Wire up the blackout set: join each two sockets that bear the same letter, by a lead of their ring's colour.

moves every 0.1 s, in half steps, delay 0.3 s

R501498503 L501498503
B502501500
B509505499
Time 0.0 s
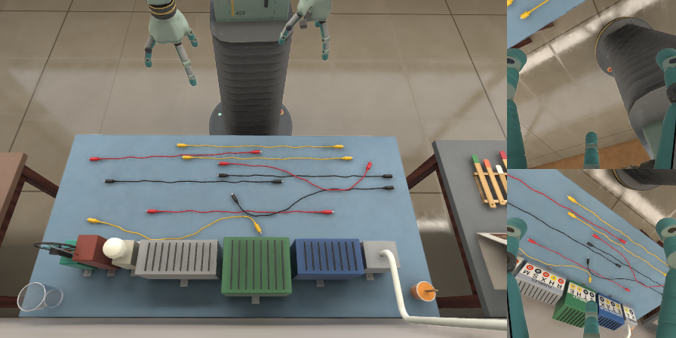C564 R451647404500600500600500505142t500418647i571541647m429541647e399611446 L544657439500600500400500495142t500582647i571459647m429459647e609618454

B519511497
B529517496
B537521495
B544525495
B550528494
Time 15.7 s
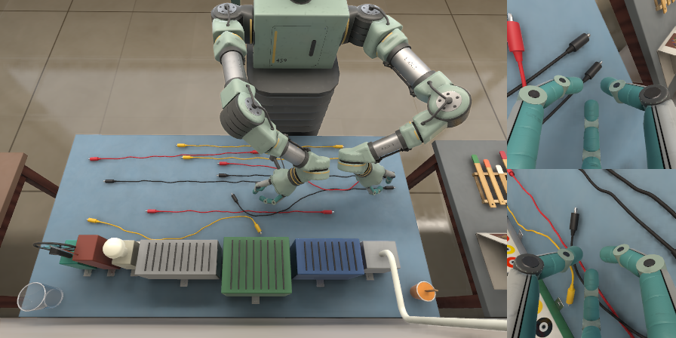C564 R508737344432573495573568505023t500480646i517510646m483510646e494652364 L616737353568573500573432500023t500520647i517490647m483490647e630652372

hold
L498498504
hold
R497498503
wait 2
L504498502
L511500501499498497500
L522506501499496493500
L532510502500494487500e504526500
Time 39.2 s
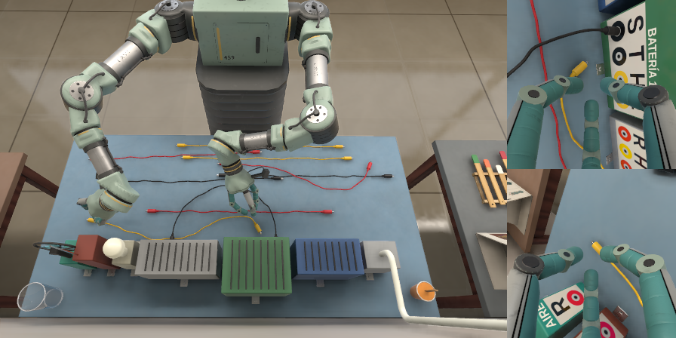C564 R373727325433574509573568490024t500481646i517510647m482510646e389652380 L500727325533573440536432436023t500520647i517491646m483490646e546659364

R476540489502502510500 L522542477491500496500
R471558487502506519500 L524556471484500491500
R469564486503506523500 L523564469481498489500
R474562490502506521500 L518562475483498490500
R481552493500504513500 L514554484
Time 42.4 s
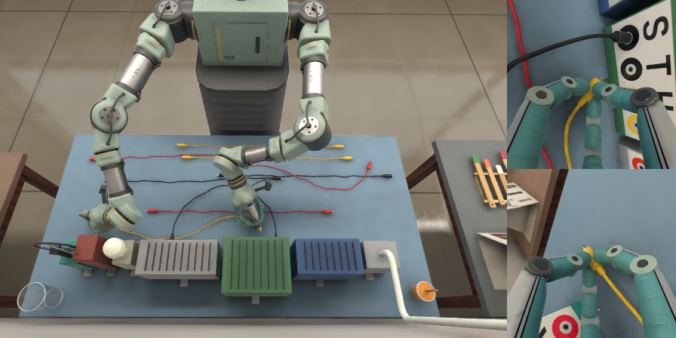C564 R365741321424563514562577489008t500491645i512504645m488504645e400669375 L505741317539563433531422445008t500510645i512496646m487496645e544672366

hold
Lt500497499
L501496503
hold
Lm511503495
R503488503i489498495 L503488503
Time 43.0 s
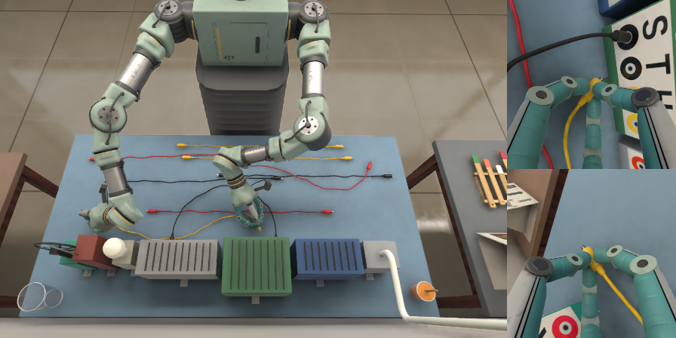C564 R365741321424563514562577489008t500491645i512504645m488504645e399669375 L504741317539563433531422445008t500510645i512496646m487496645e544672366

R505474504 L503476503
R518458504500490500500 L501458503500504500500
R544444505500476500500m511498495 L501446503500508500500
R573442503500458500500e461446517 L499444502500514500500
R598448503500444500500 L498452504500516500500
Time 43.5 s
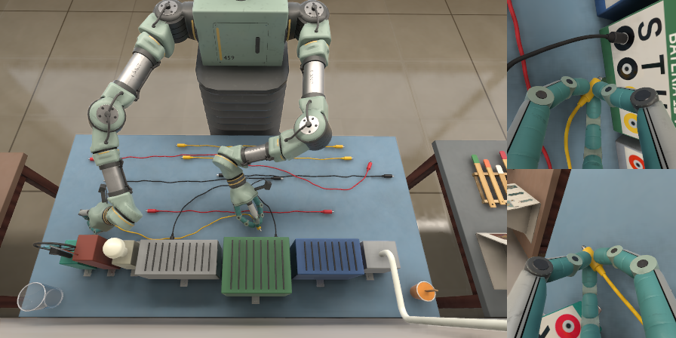C564 R365738321424563513562578489008t500491644i512504645m487504645e398666375 L504738317539563432531422445008t500510645i512496646m487496645e545670366

R611462502500436500500 L498464504500518500500
R616472501500434500500 L497474503500520500500
R618482501500434500500 L497482501500520500500
R620486502500434500500 L496486500500520500500
R620490502500434500500 L497492501500520500500
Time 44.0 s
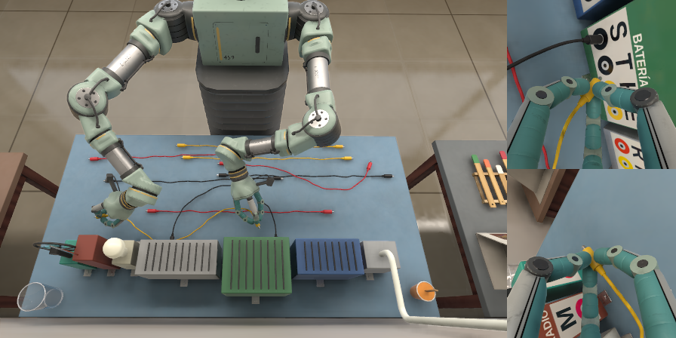C564 R385729321425563482562577514008t500491644i512504645m488505645e390655379 L503729317530563428524422442008t500510645i512496646m487496645e550663365

R621492500500434500500 L497494503499520502500
R621496500500434500500 L497498503499520502500
R623500499500432500500i488498495m512497495 L497500501499520502500
R623502499499432502500 L497502501498522499500
R623506499499434502500e521510488 L498504499498520499500
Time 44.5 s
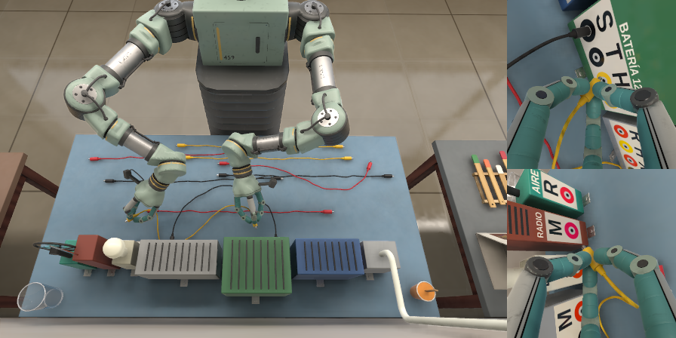C564 R411727319442563448547578542008t500491644i512504645m488505645e391654378 L502727317519563425515422439008t500510645i512496646m487496645e555662365

R622508499497436501500 L496508500498520499500
R621512496497436501500 L496510498497520501500
R613512494497438501500 L498512499497518501500
R604514495497444501500t500502499 L498514499497516501500
R583518492498456499500 L498520495497512501500
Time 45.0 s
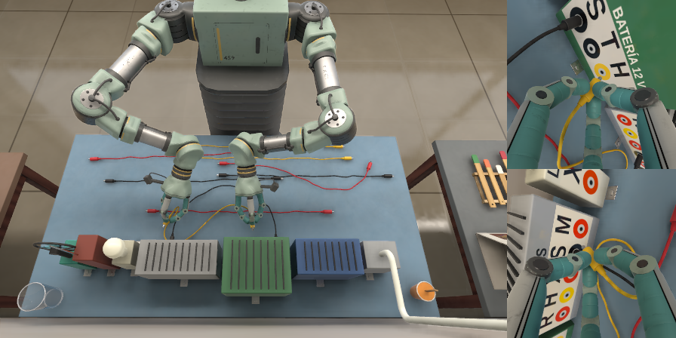C564 R438729318474562426521578559008t500491644i512505646m488505646e395657376 L500729316507562422506421438008t500510645i512496646m487496645e560664366

R559524487498468499500 L499524488497510501500t500498499
R536526484498480499500 L500526485497506501500
R517520482 L500520485m512502495
R507510485498496499500 L501510489
Rm512498494
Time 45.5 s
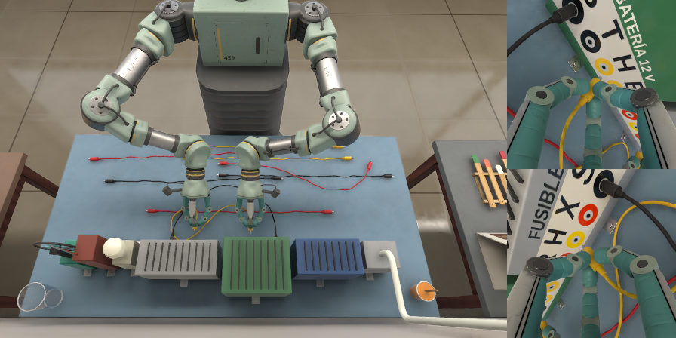C564 R456734315498561421501579561008t500491644i512505646m488505646e399661374 L500734314500560420500420440008t500510645i512496646m487496645e563667366

R500498500 L500498500i488502494
Lm511503494
hold
hold
hold
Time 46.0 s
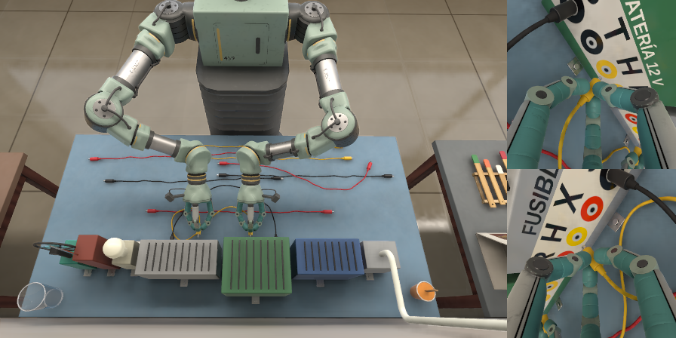C564 R457735313500560420500580560008t500491644i512505646m488505646e400662374 L500735312499560420500420440008t500510645i512496646m488496645e562668366

Rm512497494
R500498500 L501498503
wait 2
R499498502
hold
Ri487499494 L501498503
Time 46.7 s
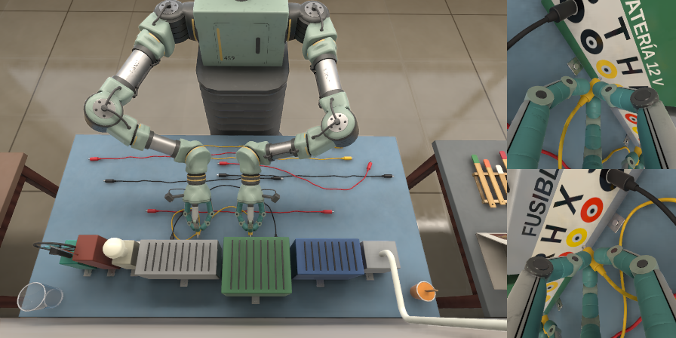C564 R457736312500560420500580560008t500491644i512505646m488505646e399662374 L499736312499560420500420440008t500510645i512496646m488496645e562668366

R501498503
R503498499 L501500498
R506502492 L498502490
R507502484 L495504482499500497500
R507502481 L497504479
R503498479t500501499e517492492 L498500479
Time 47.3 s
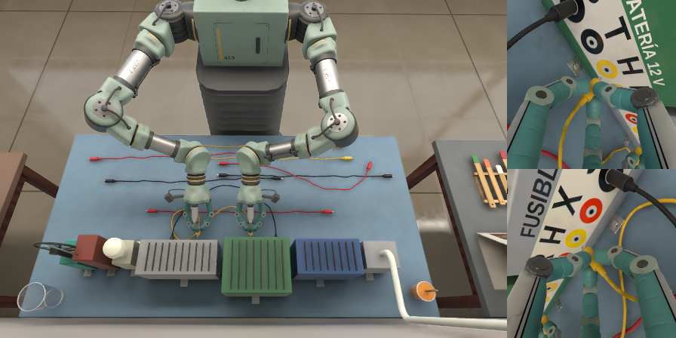C564 R457736312500560420500580560008t500491644i512505646m488505646e400662374 L499736312499560420500420440008t500510645i512496646m488496645e562669366

R502498481e514492493 L499498482
R501496483 L500496485
R501498487 L501498487
R501498489 L503498488
R501496489 L501496489
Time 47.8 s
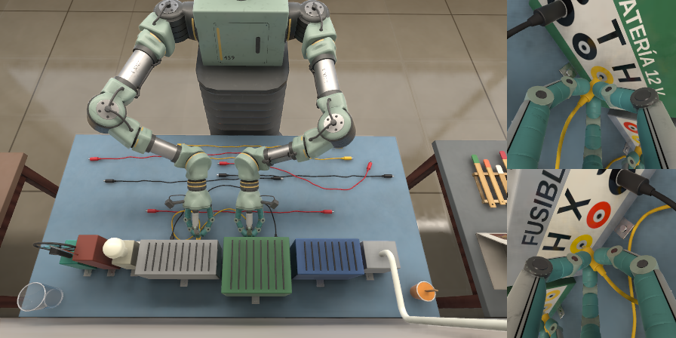C564 R457737307500560420500580560008t500491644i512505646m488505646e402661373 L499737307500560420499420440008t500510645i512496646m488496645e560669366

R501496489t500501500 L501496489
R500494487t500503499i490496495m510496495 L501496487
L504496486t500499500
R500496491
Lm511505495
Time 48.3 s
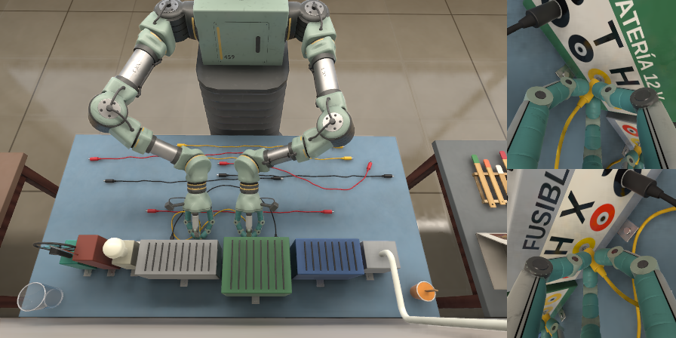C564 R457737306500561421500579561008t500492644i512505645m487506646e403661372 L498737305500560420499420440008t500509645i512495645m488495645e559669366

Li489504495
hold
hold
R499498488t500503498i487496494m512494494 L506494487t500498499i486506493m514506493
R497498483t500507496i483493490m517492490 L507494481t500494497i482509489m519509489
R497496479i482492490m518491490 L506492477i481509488m519510488
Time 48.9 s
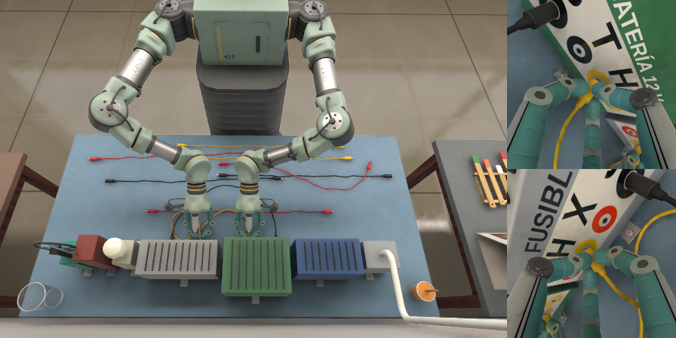C564 R457736305500561421500579561007t500492644i512505645m488506645e403661372 L498737305500560420499420440008t500509645i512495645m487494645e559668366

R497496479i482492489m518491489 L506494477m519510488
R498496481 L506494477
R496496480 L507496479i481508489m519509489
Ri482493490 L507496479m518509489
hold
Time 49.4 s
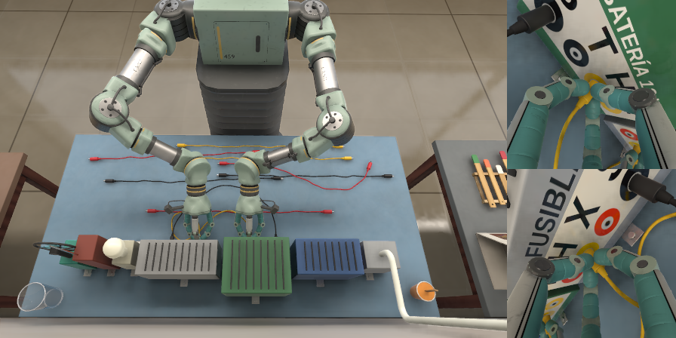C564 R457737304500561421500579561005t500494643i511505645m488506645e404661372 L499736303499561421499421439006t500507644i512495645m488495644e559668366

Rt500504498m518491490 Lt500493495i482508490m517508491
hold
Ri482493490
Rt500505497i484492491
R496496489 L505496489
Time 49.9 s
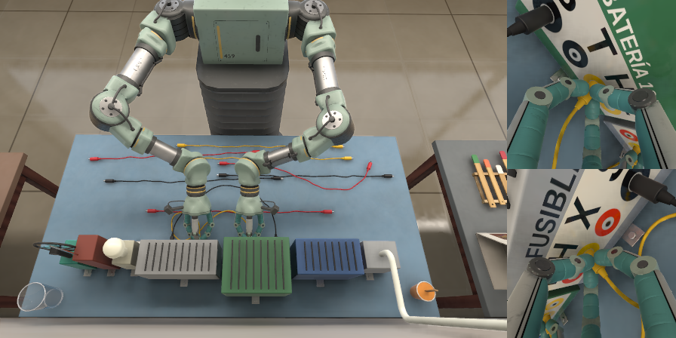C564 R457737303500561421500579561005t500495642i511505645m488506645e404661372 L499736303499561421499421439005t500506643i511495645m488494645e559668366

R499498502 L504496502
R500498509 L502498510
R500498509i483492490
Rm517492490
Rt500507496i483494491 Lt500493496m517507491
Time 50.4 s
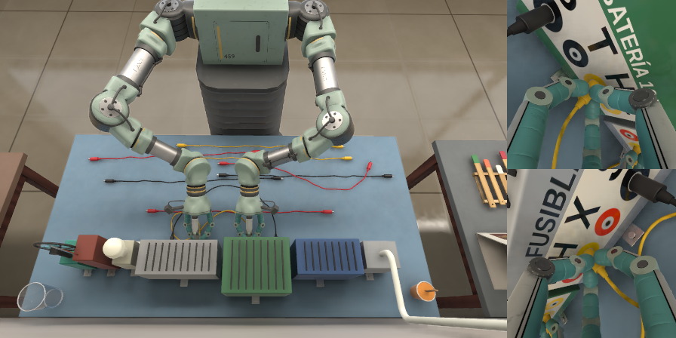C564 R457737304500561421500579561005t500494643i511504645m488505645e404661372 L499737304500561420499420439005t500506643i511496645m488495645e559668366

hold
R500496504 Li483506490
Rt500504498i490497495m510496495 Lt500496498i490504495m510504495
Rt500501500i499500500m501500500 Lt500499500i499500500m501500500
Rt500499500i501501500m499501500 Lt500501500i501499500m499499500
Rt500498500i502501500m498501500 L501496503t500502500i502499500m498499500
Rt500496499i503502499m498502499 Lt500504499i503498499m498498499
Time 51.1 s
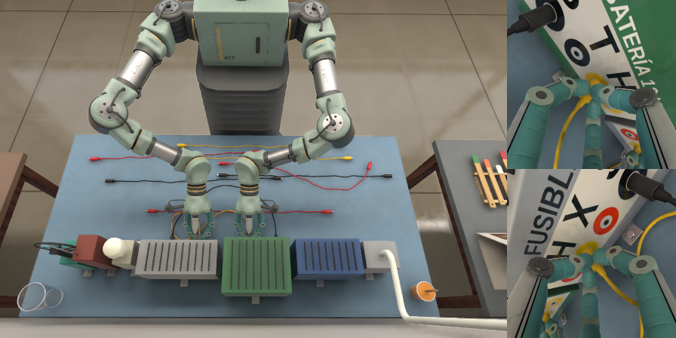C564 R457737304500560420500580560006t500493643i511504645m487505645e403661372 L499737304500560420499420440006t500507643i512496645m487495645e559668366

Rm498502499
Lt500502500m499499500
Rt500498500m499501500 Lt500502500
R502496505t500495502i501502501m500501501 L501496507t500505502i501498501m500499501
R501494512t500494503i501503501m500502501 L500496513t500506503i501497502m499498501
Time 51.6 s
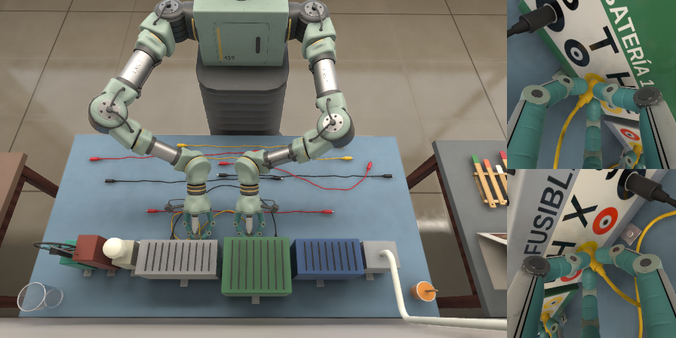C564 R457737305500561420500580561014t500489643i515506645m484507645e403661372 L499736304500560420499420440014t500511643i515494645m484493645e559668366

R500488524502500501500t500494503i501503502m500502501 L502490525502500501500t500506503
R500478539504502500500i501502501 L504480539504498500500i501498501m499498501
R492470547509508500500t500498501 L515470549508492502500e510474498
R476468548512522499500i501501500 L537466548511480501500
R458468543513536500500t500499500 L563468540513464501500t500501500
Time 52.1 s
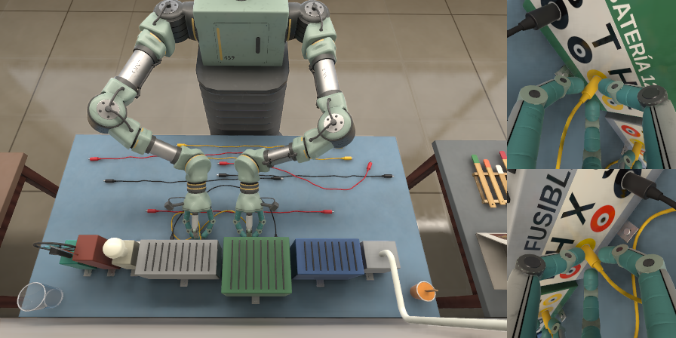C564 R457736308500561421500579561022t500482646i516509646m483509646e402660373 L499735307500561421500421439022t500518646i517491647m483491646e561668366

R448472538513548500500t500499500 L583472534514452502500
R442474531512556499500 L592476529514444502500
R441480528511560496500 L596480526514440504500
R442482526511562496500e522472490 L597482524510436502500e511486501
R443486524508564497500e519480493 L593484523507436503500e508470502
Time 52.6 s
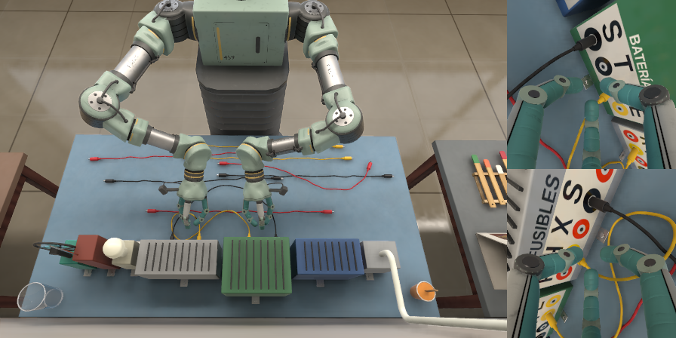C564 R448730317481568429518573566023t500480646i517510646m483509646e400654373 L512730316518568429517427434023t500520646i517490647m483490647e565661366

R446488522505564498500e532472488 L588488523505436502500
R449492521503566497500e532478488 L587490520503436503500
R453494520503566499500e537482486 L583496520502434501500
R457498522502566501500e537492486 L581498520502434501500
R464502521500564500500e539494487 L572502520500434500500
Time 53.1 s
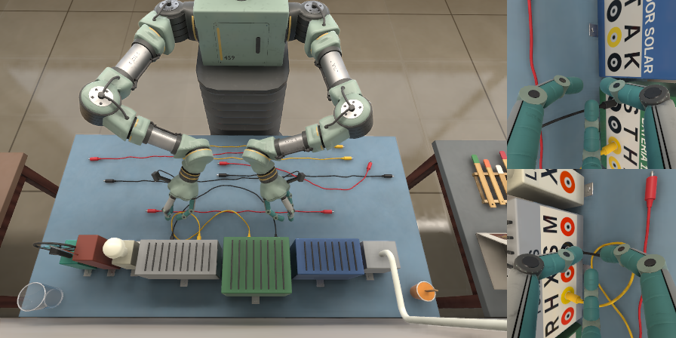C564 R435728322454573449549569553023t500480646i517510646m483509646e405648372 L533727321546573449548431446023t500520646i517490647m483490647e568654367

R468508521500564500500 L568508520500436500500
R474512519500564500500 L562514519500436500500
R481518518500564500500e539524487 L553516518500438500500
R487528518500558500500e533548486 L544528518500442500500
R493542519500548500500 L532540517500452500500
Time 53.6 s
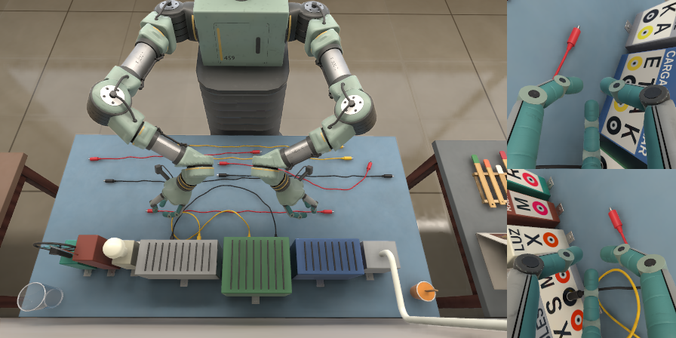C564 R426729327436573477569568524023t500480646i517510646m483509646e413646369 L550729326564573477569432475023t500520646i517490647m483490647e567651367

R497546516500534500500 L520546514500466500500
R499542511 L511540509500482500500
R499528506 L506528507
hold
R500502504500500500500
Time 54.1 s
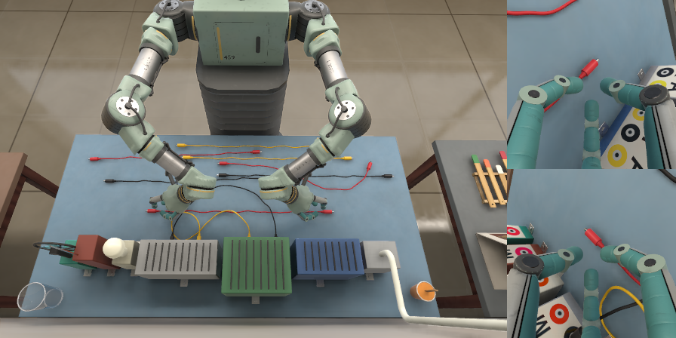C564 R424737330432573500573568500023t500480646i517510646m483509646e418655367 L557737329568573499573432499023t500520646i517490647m483490647e564656366

hold
L499498502500500500500
hold
hold
R495496502 L505498502
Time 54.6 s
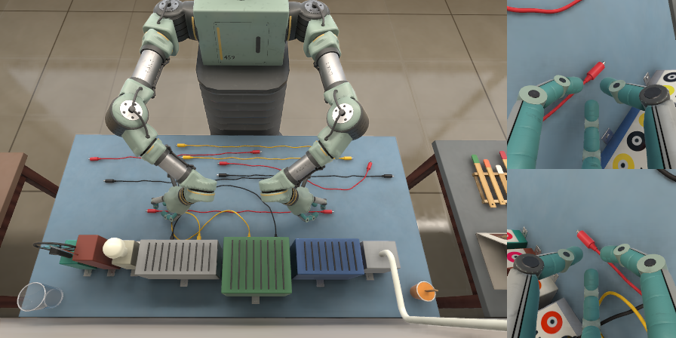C564 R424739331432573500573568499023t500480646i517510646m483509646e419656367 L557739330568573499573432499023t500520646i517490647m483490647e564658366

R488498501499500502500 L512498503
R475500502499500506500 L523500502500500496500
R466504502499500511500e492524503 L532504502499500488500
R460510501501500518500e497540503 L539510502500500480500
R461516500501498522500e506546501 L536516503499500478500e485540500
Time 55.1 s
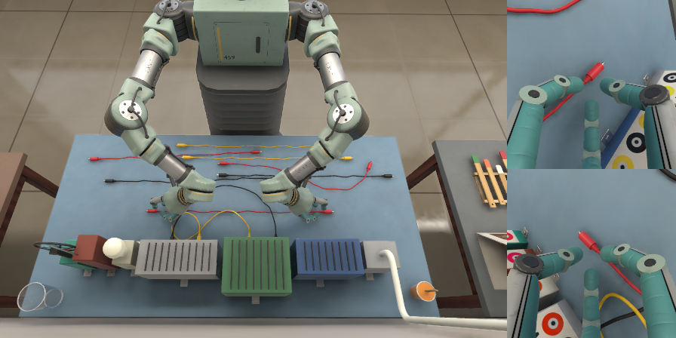C564 R422739330431572500572569499023t500480646i517510646m483509646e418656367 L558739329569573499573431499023t500520646i517490647m483490647e565658366

R471524502501498518500e513546500 L528522502499500482500e490552502
R482526501 L517526501e498550505
R492522503498500504500 L510524502500500496500
R497514503 L505516504
R498506504
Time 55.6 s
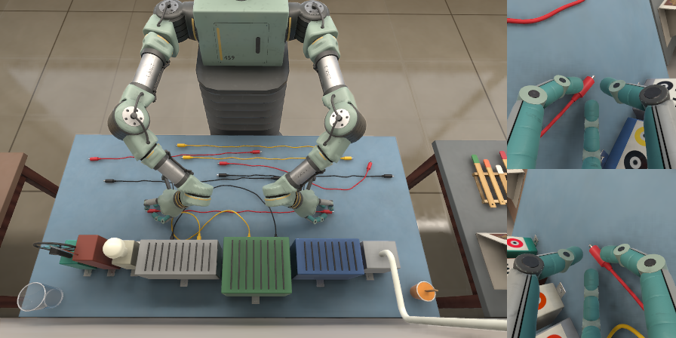C564 R415744330423563500563577500023t500480646i517510646m483509646e418663368 L565743329577563500563423500023t500520646i517490647m483490647e564665366

hold
R501500503 L501500503
Ri500501501m499501501 Li501498500m500498500
hold
Rt500504500i497500501m503500501 Lt500497500i497500500m504500500
R499500502i496499500m504499500 L499502502t500496501i497501501m504501501
R499504502t500505500i495499500m505498500 L499504502i497501501
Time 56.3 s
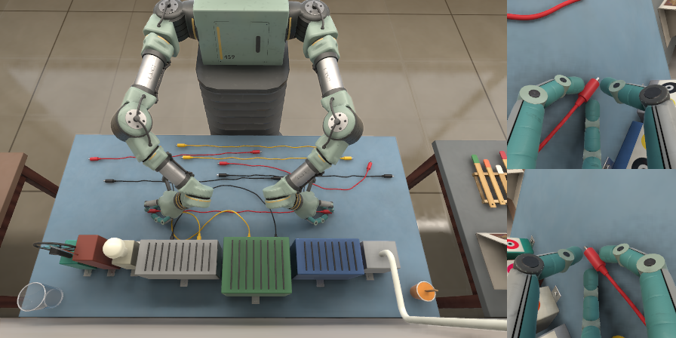C564 R414746330422563500563578500023t500480646i517508646m483508646e418665368 L566746329578563499563422500022t500520646i517491646m483492646e564667367

R499504502t500505500i495498500m505498500 L499506502t500495500i496501500m504501500
R501504503t500505500i500501500m500501500 L500506504t500494500i495501500m505501500
R501504503t500503500i499502500m502501500 Lt500498499i497499499m503499499
Rt500502499i494500498m506499498 Lt500497498i494500497m507501497
R501494503t500504497i490497496m510497496 L501494503t500494496i490502495m511502494
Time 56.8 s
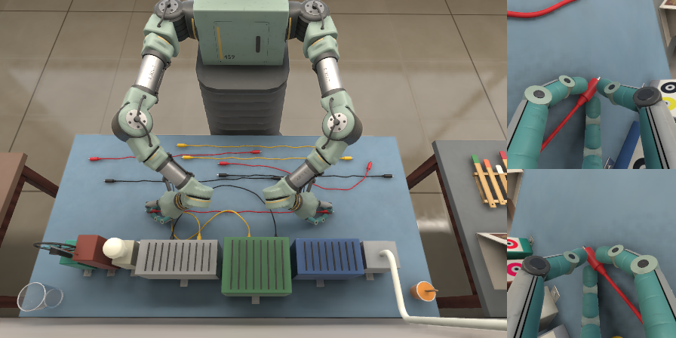C564 R414746330422563500563578500012t500488646i514505647m487505647e418666368 L566746329578563500563422500011t500513647i514496646m487496647e564668367

R500484504t500506496i487496494m512496494 L501484503t500493496i489503495m512503494
R503468503 L497468503
R505460504 L497458503t500496498i489503495
R504466502t500504498 L496466505
L498480504
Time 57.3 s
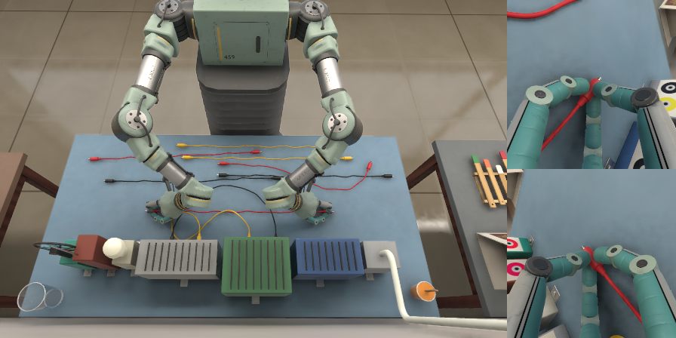C564 R415745330422563500563578500008t500490645i513504646m488504646e418665368 L566745329578563500563422499008t500510645i513496645m488496646e564666367

R499492502t500503498m512497494
Rt500502499
R501496503
R501494503
R501482503 L498484504
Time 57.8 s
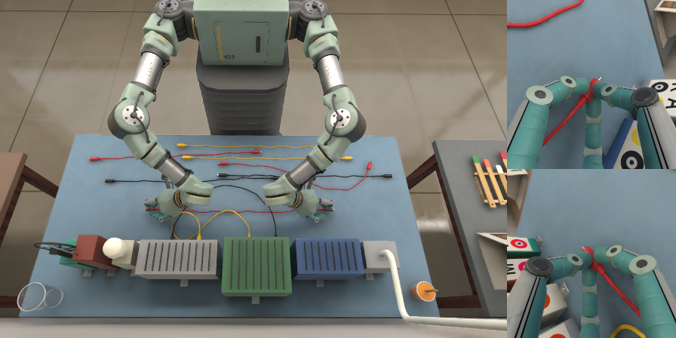C564 R415741330422563500563578500007t500491644i513504646m488504646e418661368 L565741329578563500563422500008t500510645i513496645m488496646e564663366

R497468501500498500500t500502499 L493470501500502500500
R485452500500486500500i488497494 L470452499500514500500t500497498
R469444497500472500500m513497494 L442444498500530500500
R452448494500458500500 L410446494500546500500
R442458493500450500500t500501500 L391454494498556499500
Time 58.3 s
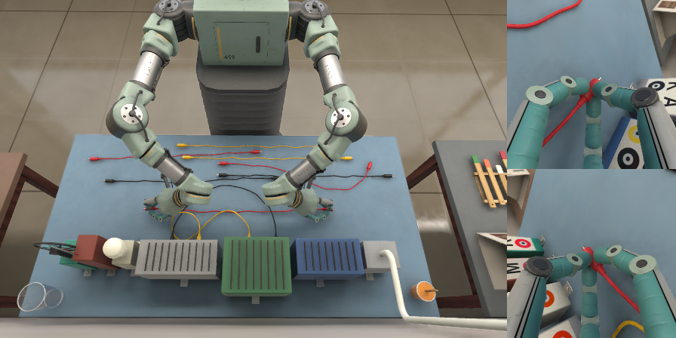C564 R415737330422563498563578501007t500491644i513504646m488504646e416658368 L564737329578563498563422498008t500510645i513496645m488496646e564660366

R437470493500444500500 L380468493500560500500
R435478492500442500500 L378478493500562500500
R435484492500442500500i487497494e426508541 L379484491500564500500t500497499e460518497
R437486493500442500500e386516575 L381488492500564500500
R437490493500440500500e386518586 L382494494499564502500
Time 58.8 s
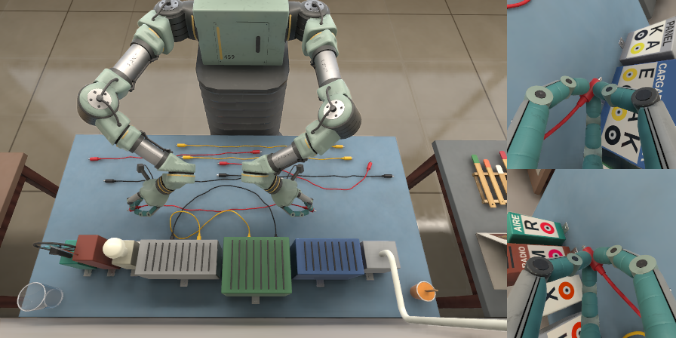C564 R403729327428563471558577524007t500491645i513504646m488504646e395652376 L541729326571563468557422474008t500511645i513496645m488496646e556653365

R434490494498440499500 L383494492499562502500i488503494
R433494492497440501500m513498493 L378498493497562503500
R434498490499438502500 L379500491497562503500
R433502487499438502500e420514608 L380504489496562505500e486528502
R433504487497436501500e429516606 L379506486495562506500e480540504
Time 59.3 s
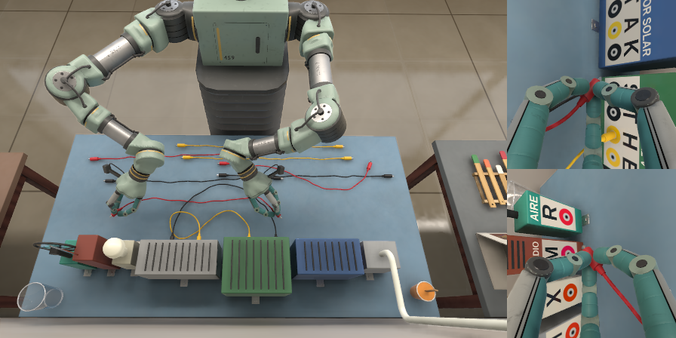C564 R389727324448563443543577546007t500491645i512504646m488504646e371654395 L514727323548563439539422451008t500511645i513496645m488496646e548658364

R432508486497438501500 L377508485493560510500
R432510486497438501500 L379514486495558511500
R438512482497442501500t500501500 L391514483496552514500
R447514482497450501500m514498494e486510535 L405518481496544514500
R463520479497462501500 L432524475498528514500
